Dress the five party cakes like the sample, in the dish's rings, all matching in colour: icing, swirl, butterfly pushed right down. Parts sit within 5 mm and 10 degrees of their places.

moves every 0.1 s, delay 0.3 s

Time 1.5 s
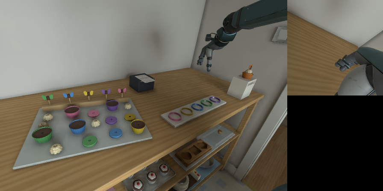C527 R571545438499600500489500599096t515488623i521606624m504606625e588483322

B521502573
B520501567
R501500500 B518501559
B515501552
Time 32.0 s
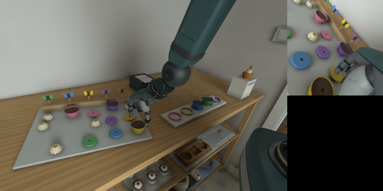C527 R501580362500600500431500572046t515505625i515588625m506543574e547446319

R500508500
hold
hold
hold
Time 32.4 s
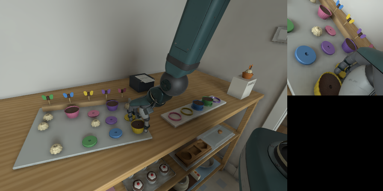C527 R501586362500600500431500572046t515505625i515588625m506543574e543449324

Rt500504500i500494500
hold
Ri500494500
Rt500503500i500495500
Rt500503500i500495500
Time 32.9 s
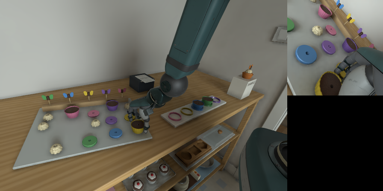C527 R501586362500600500431500572041t515507625i515584625m506543574e542449324

Rt500503500i500495500
Rt500503500i500495500
Rt500504500i500495500
Rt501500500i500499500
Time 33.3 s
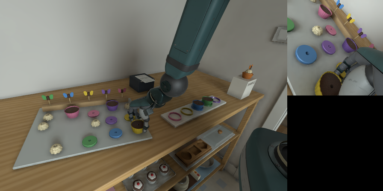C527 R501586362500600500431500572035t515511625i515578625m506543574e542449324

Rt500504500i500497500m500500499
Rt500506499i500495499m500500497
hold
R500497500t500507499i501493499m500500497
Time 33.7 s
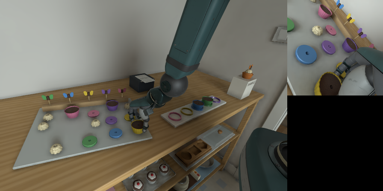C527 R501586362500600500431500572033t515511625i515576625m506543574e542449324

R500491500m500500497
R503485504500501500500i501493500m500500497
R508480510500504500500t500506500m500500497
R514481520500507500500
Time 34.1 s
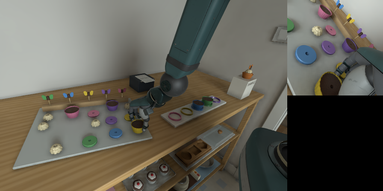C527 R501584362500600500431500572030t515514624i515574625m506543570e544448323

R521486530500510500500m500500497
R529492537500512500500
R535497540500513499500
R541499537500514499500m500501499
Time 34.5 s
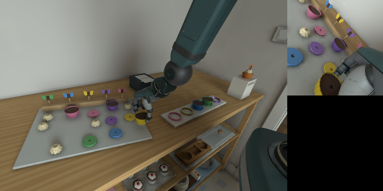C527 R506577369500600500438500578030t515514624i515574626m506544567e550445320

R546500533500514500500
R550500529501515500500
R553500525501515500500
R555500521500514499500t500508500i500492499
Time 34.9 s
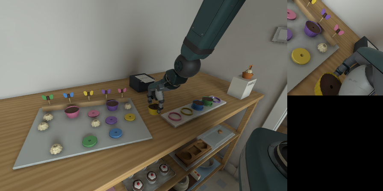C527 R521576384500600499454500589030t515514624i515573626m506544565e557445325

R555501519500514499500
R552502517501513499500
R547504516501512499500
R538506512500510499500
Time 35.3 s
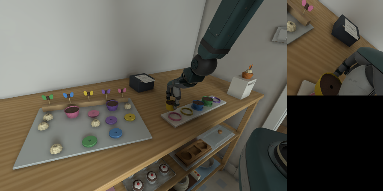C527 R542576392500600499473500596029t515515625i515573626m506544565e564445328

R527508508500507500500
R517508505500504499500
hold
hold
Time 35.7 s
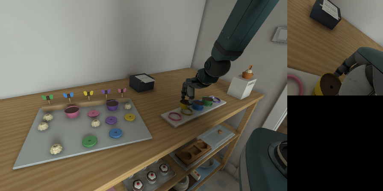C527 R557579397499600500487500599028t515515625i515572626m506544565e570446332

hold
hold
R500506501
R500512501
R499513501
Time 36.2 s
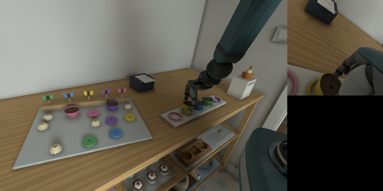C527 R559580398500600500488500599028t515516625i515572626m506544565e570447333

R500510501501500500500
R500506500
hold
hold
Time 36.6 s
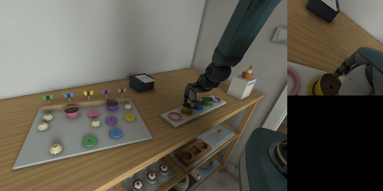C527 R559584398500600500488500599028t515516625i515572626m506544565e570450337

Rt500505499i501495499
Rt500502500i500498500
Rt500499500i500501500
Rt500497500i500503500
Rt500495500i500505500
Rt500486499i500518499m500499504
Rt500490500i500515500m500500506
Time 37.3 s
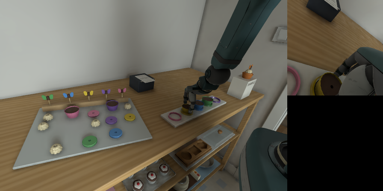C527 R559585398500600500488500599030t515514625i515573626m506544565e570450338

Rt501495500i501509500m500499507
R500498500t501501500m500500505
R500490500m500500503
R497482499500499500500t500501500m500500502
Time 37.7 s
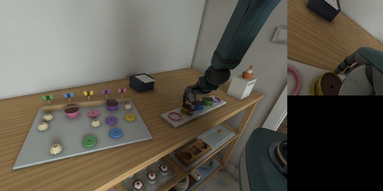C527 R559585398500600500488500599048t515504624i515589626m506544570e570450338

R485476497500496500500
R471476495499492500500
R456481494499489500500
R447488492500487500500
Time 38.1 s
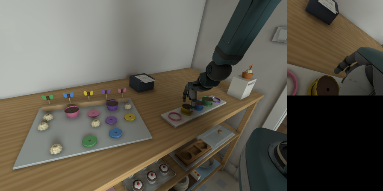C527 R556579398500600501486499599046t515505624i515589626m506543574e569447332

R442494491500486500500
R440498491500485500500
R439500490500486501500
R439501490500486501500
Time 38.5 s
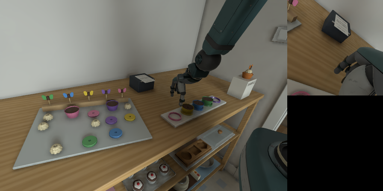C527 R537573395500600500469500595046t515505624i515589626m506543574e563444326

R439501489500487501500
R438501489500487501500
R438500490500488501500
R439500489500488500500
